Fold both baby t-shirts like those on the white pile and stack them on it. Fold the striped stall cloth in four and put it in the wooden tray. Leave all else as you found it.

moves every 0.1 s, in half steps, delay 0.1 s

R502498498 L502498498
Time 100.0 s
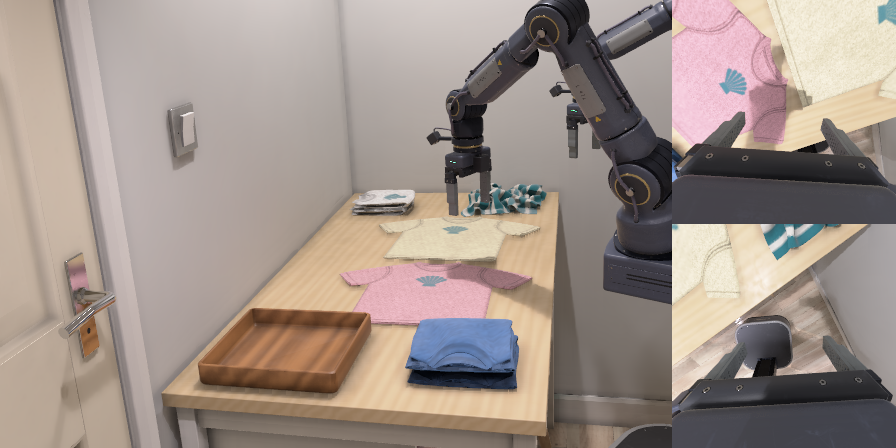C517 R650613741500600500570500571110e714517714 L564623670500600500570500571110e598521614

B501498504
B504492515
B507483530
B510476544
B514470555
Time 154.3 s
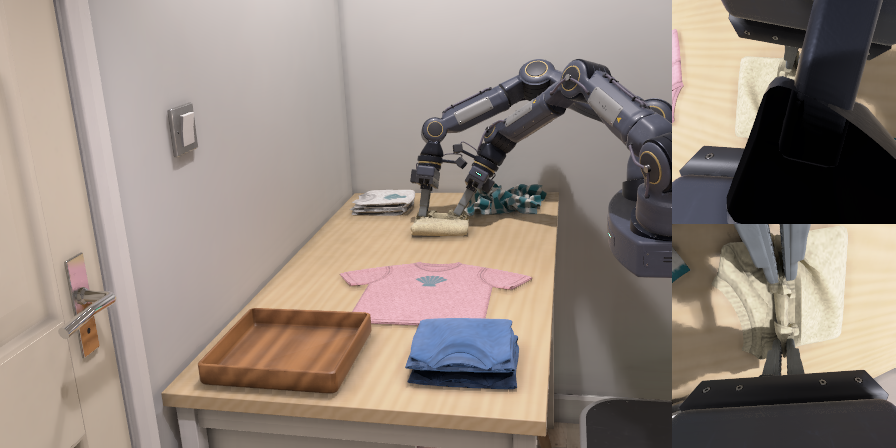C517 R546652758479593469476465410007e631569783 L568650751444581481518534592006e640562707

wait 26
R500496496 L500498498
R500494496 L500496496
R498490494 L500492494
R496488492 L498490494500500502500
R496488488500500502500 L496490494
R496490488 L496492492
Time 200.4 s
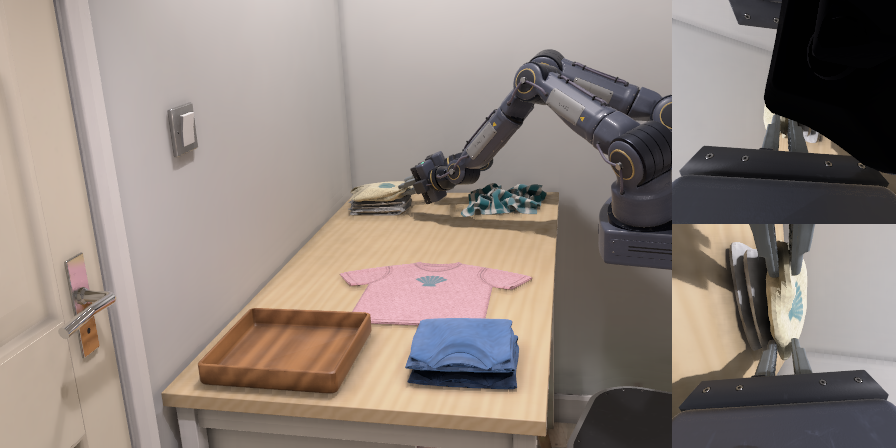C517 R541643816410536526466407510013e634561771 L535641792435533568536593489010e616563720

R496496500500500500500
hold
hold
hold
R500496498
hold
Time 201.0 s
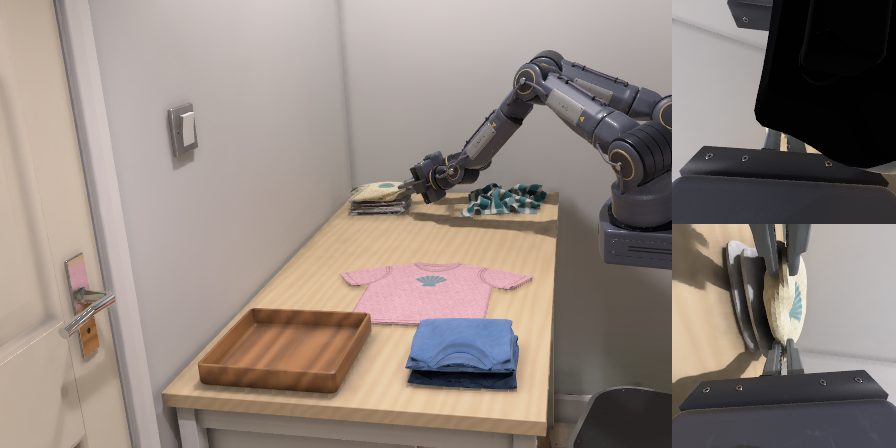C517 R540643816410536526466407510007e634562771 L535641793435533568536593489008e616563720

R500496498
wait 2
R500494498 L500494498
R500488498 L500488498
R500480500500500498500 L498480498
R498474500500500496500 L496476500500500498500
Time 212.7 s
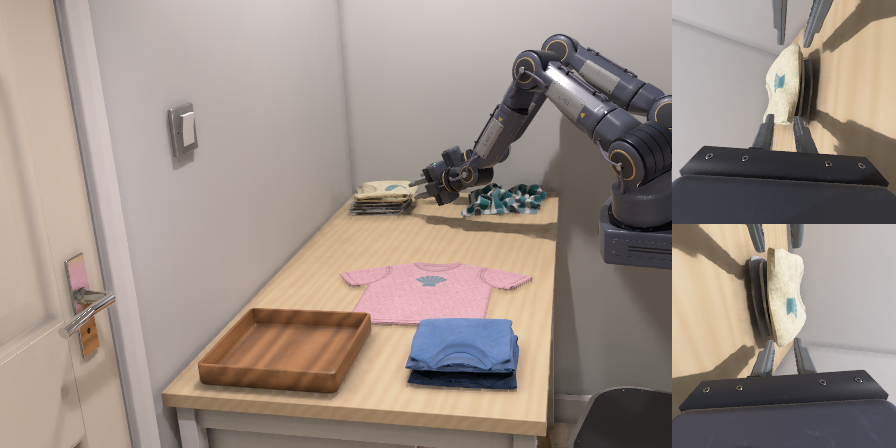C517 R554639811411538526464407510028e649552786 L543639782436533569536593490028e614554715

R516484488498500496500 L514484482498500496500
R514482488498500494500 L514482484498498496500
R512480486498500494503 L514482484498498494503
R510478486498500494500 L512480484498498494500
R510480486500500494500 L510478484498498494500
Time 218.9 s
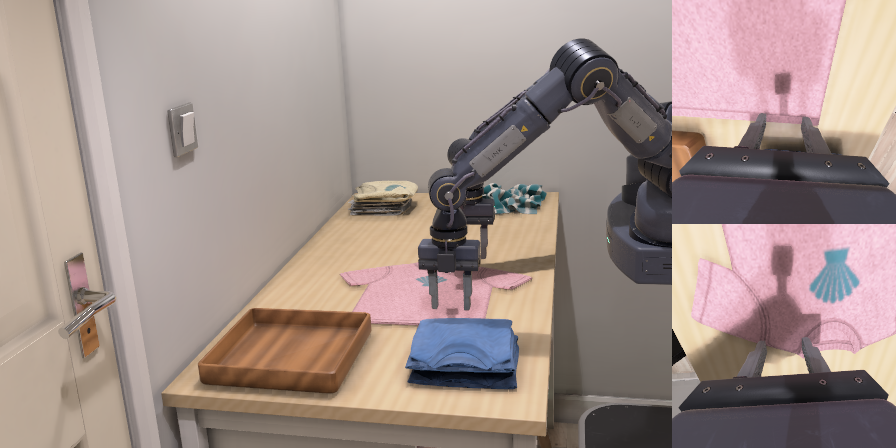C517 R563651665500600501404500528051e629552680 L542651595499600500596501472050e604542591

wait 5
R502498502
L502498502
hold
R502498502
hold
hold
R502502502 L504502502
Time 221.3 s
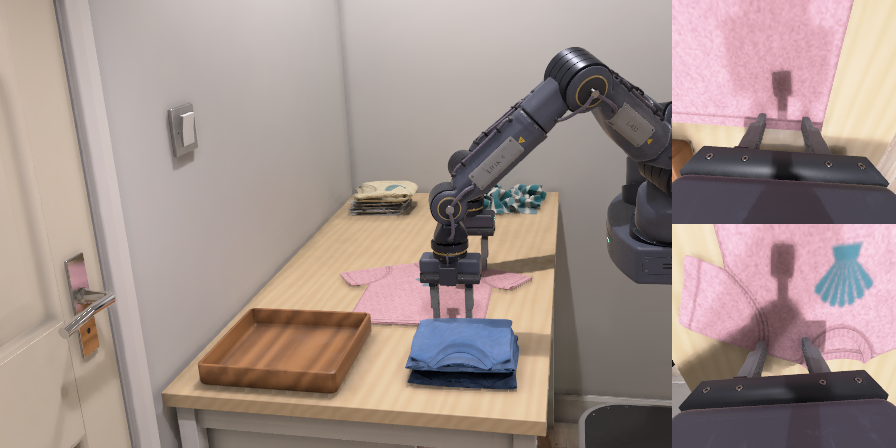C517 R563657665500600500404500528048e627555680 L543656594501600500596500473050e601545591

R502504502 L502502502
R502506502 L502504500
R502506502 L502504500
R504506502 L502504500
L502504500
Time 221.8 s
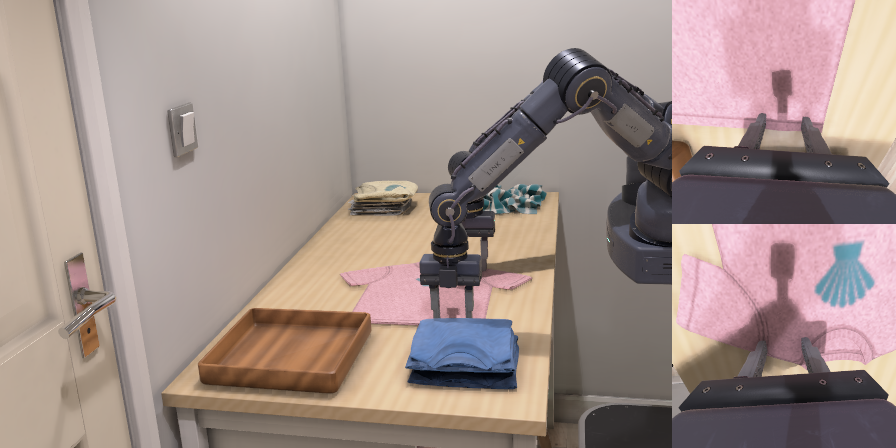C517 R563657665500600500404500528049e627555680 L543657595500600500596500473050e601546591

hold
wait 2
R502504502500500498494 L502504500498500500492
hold
R502506502 L502504502500500500500
hold
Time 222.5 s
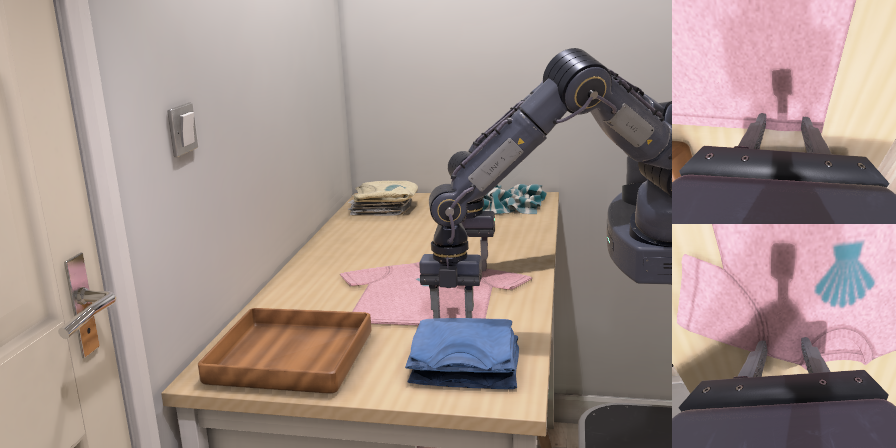C517 R563657665500600499404500528049e626555680 L543657595500600500596500473045e601546591

L504502500500500500503
R504504502
R504504502500500500496 L504504500500500500497
hold
hold
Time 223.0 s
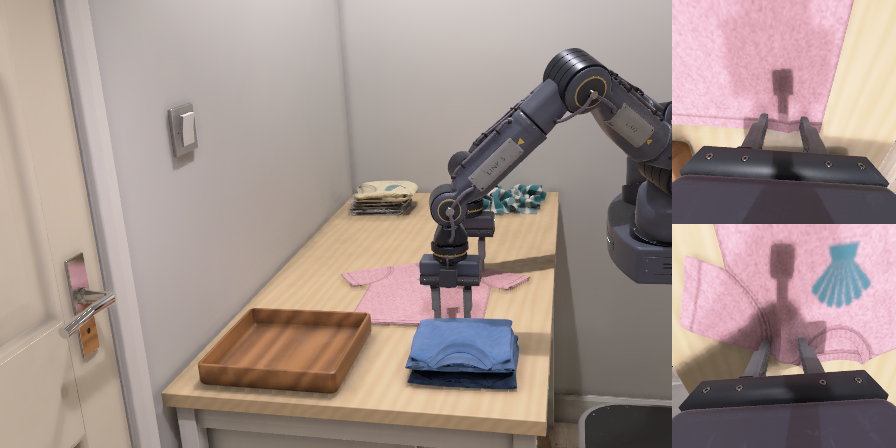C517 R562657665500600500404500528040e627555680 L543657595500600500596500473045e601546591

hold
R504506502500500498494 L502502502500500500494
hold
R504504502500500500496 L502504500500500500496
hold
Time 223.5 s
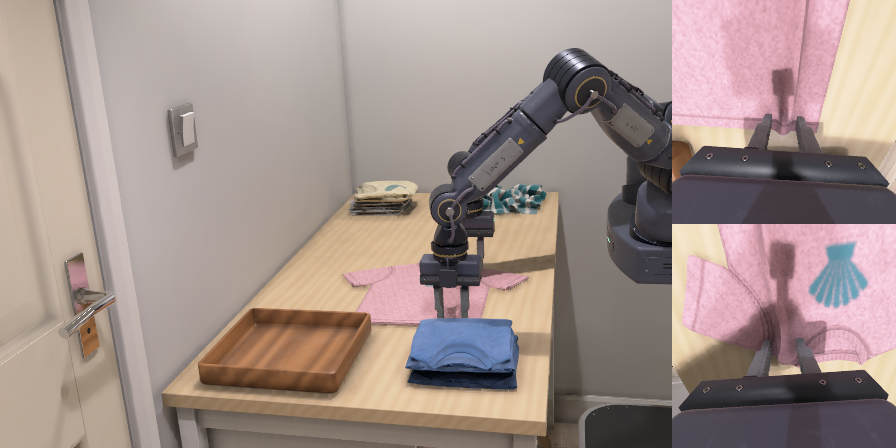C517 R562657665500600499404500528031e626555680 L543657595500600500596500473031e601546591

R504506502500500498494 L502504500500500500495
hold
R504504502500500500496 L502504502500500500495
hold
R504506502500500498494 L504502502500500500494
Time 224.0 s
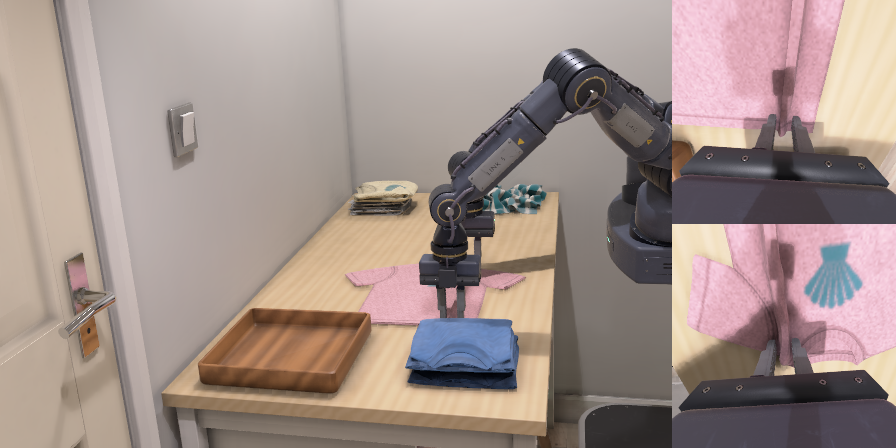C517 R562657665499600499404500528022e627555680 L542657595500600500596500473022e601546591

hold
R502506502500500500496 L502504500500500500496
hold
R504504502502500498496 L502504500500500500496
hold
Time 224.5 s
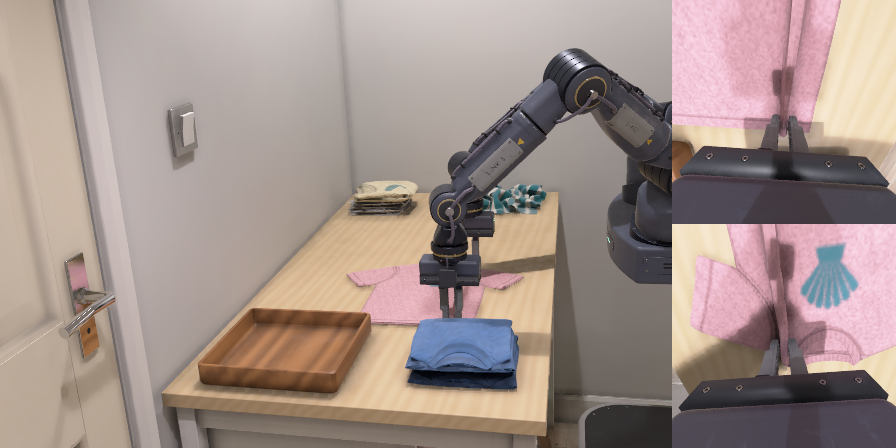C517 R562657665500600499404500528009e626555680 L542657595500600500596500473009e601546591

R502506502500500500497 L502504500500500498497
hold
L502504502500500500500
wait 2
R502504502 L502504500500500500490
hold
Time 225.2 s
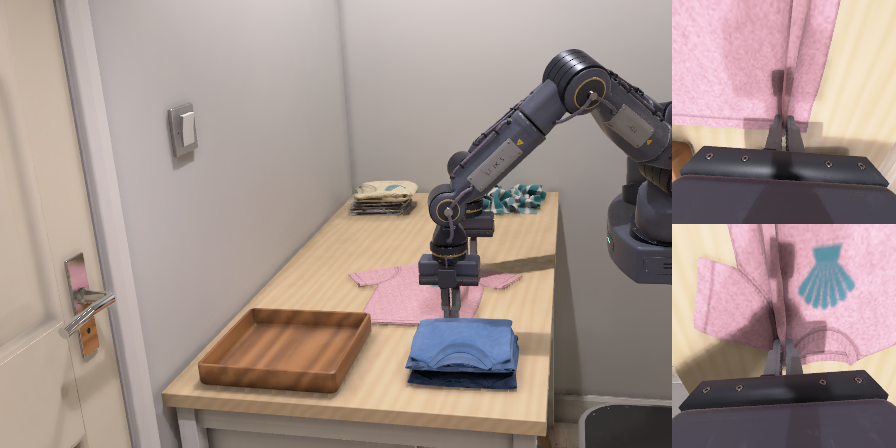C517 R562657665500600500404500528005e626556680 L542657595500600500596500473005e600546591

hold
R504506502
hold
hold
hold
hold
R502504502
hold
R504506502
hold
hold
hold
hold
R502504502
hold
R504506502
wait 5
R502504502
hold
R504506502
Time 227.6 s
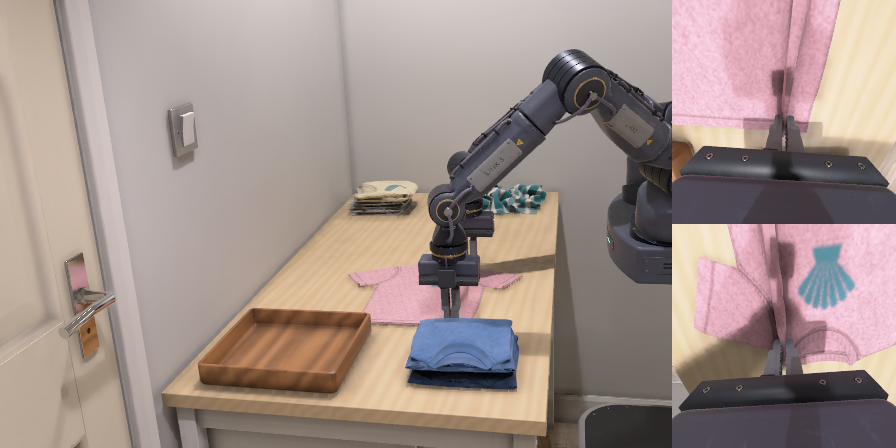C517 R562657665500600500404500528005e626556680 L542657595501600500596499473004e600546591

hold
hold
hold
hold
hold
hold
R502504502
hold
R504506502
hold
hold
hold
hold
hold
R502504502
hold
R504506502
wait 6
R502504502
hold
R504506502
hold
hold
R504496502 L504494502
R504486502 L504484502
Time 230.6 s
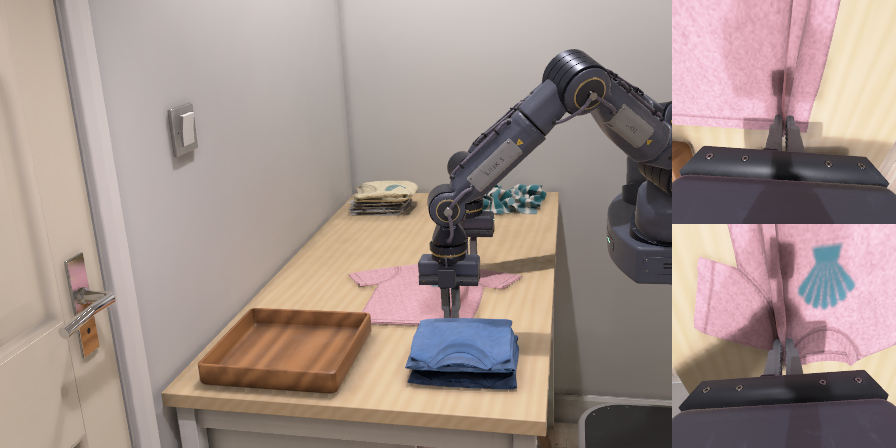C517 R562657665500600500404500528005e626556680 L542657595501600500596499473004e600546591

R504470502 L504468502
R506456504 L504454502
R508446506 L506444504500500502500
R508442506 L508440506
R510440508 L510440508
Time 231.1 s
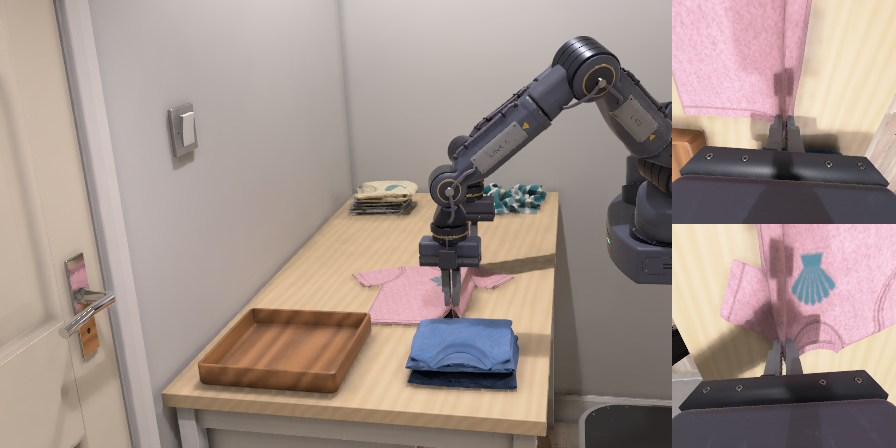C517 R563647666500600500404500528005e629550682 L543647595500600500596500473004e605541591

R512440510 L512440508
R516442510 L516440510
R520442512e526468504 L518440512
R524440516 L522440516
R526440518 L526442518
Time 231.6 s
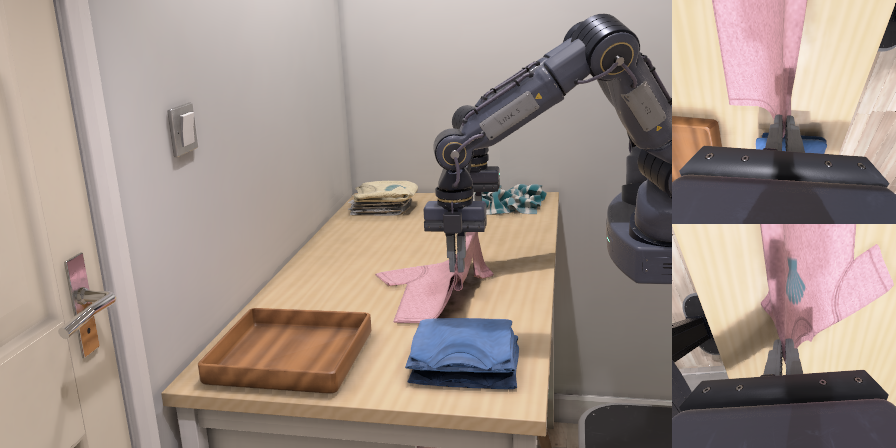C517 R567631668500600500404500528005e636540685 L547631598500600500596500473004e613532593

R526442520 L528444520
R528446522 L528444520
R530448522 L530448522
R532450522 L530450524
R530454524 L530454524
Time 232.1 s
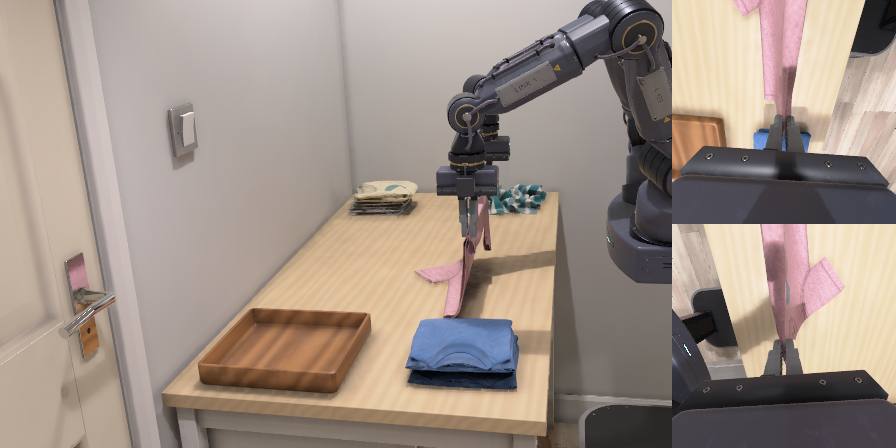C517 R574616674500600500404500528005e645530690 L554616603500600500596500473004e624525595

R530454524 L532454524
R532458526e532476516 L532456526
R534458530 L532458530
R534456534 L534458534
R536458536 L538458536
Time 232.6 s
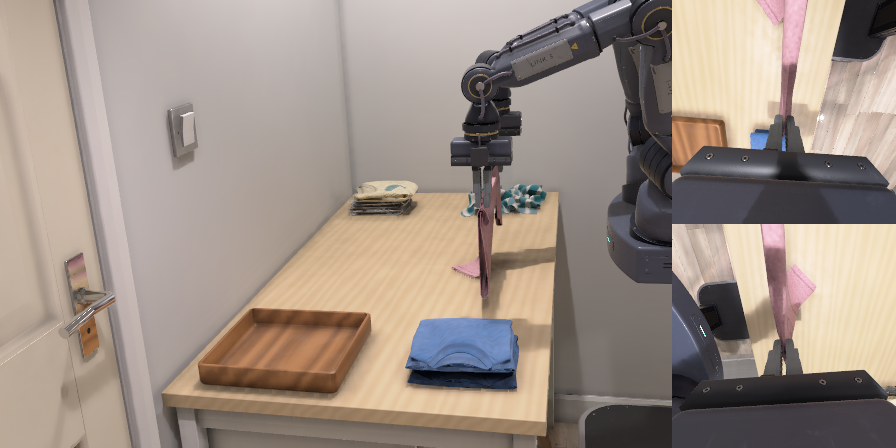C517 R582604681500600500404500528005e654522696 L562604610500600500596500473004e634520597

R540460538 L538458538
R540460540 L540460538
R540462540 L540462540
R540466542 L540466542
R542470544e540484532 L542470542
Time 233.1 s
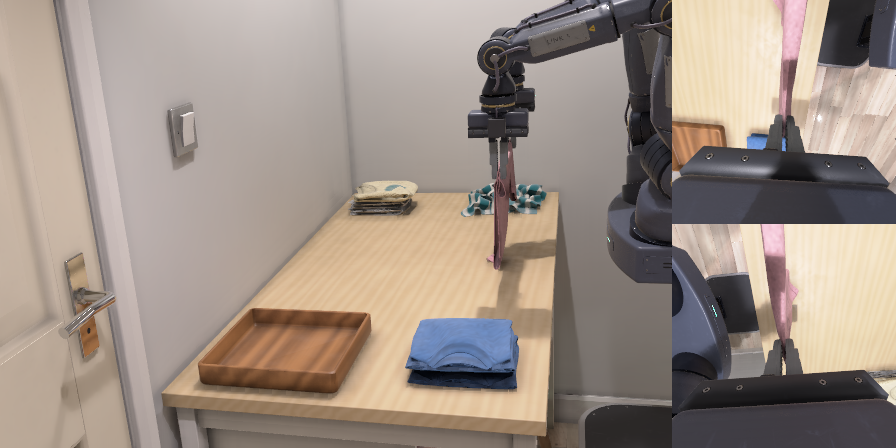C517 R593593691500600500404500528005e666515706 L572593621500600500596500473004e645516598

R542476544 L542474544
R542480542 L542480544
R540484542 L540484544
R540490544 L542490542
R542494542 L542492542
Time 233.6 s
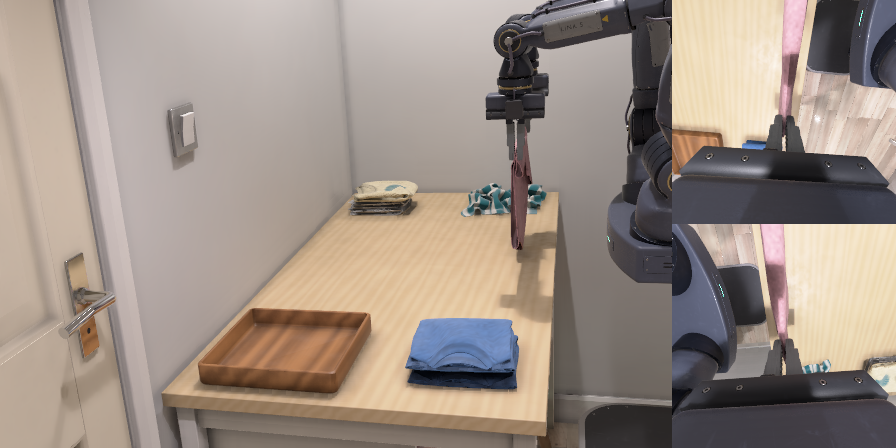C517 R603588703500600500404500528005e677511717 L583588632500600500596500473004e652515598

R542494542 L542494542
R542494544 L542494544
R542494544 L542494544
R544496546 L544496546
R544496546 L542496546
